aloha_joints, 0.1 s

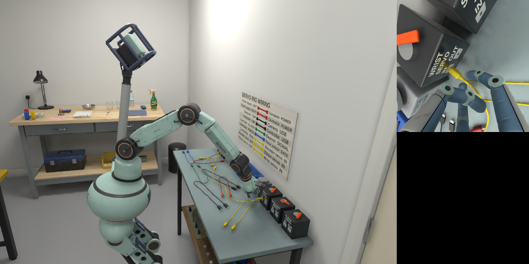R joints 25 44 86 -138 -23 -61, 610 -244 42, 46 1 -89, -89 -1 -46, 27, tips 0 28 102, 15 9 147, -16 9 147. Torso joints 266. Base. Camera 4 -1278 795, 24 92 -32, 97 -25 3
[0.443, 0.766, 1.496, -2.416, -0.406, -1.064, 0.19, 0.000, 0.028, 0.102, 0.015, 0.009, 0.147, -0.016, 0.009, 0.147, 0.266, 0.000, 0.000, 0.000]

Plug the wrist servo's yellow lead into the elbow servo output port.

[0.455, 0.707, 1.552, -2.411, -0.414, -1.079, 0.19, 0.000, 0.029, 0.102, 0.015, 0.009, 0.147, -0.015, 0.009, 0.147, 0.266, 0.000, 0.000, 0.000]
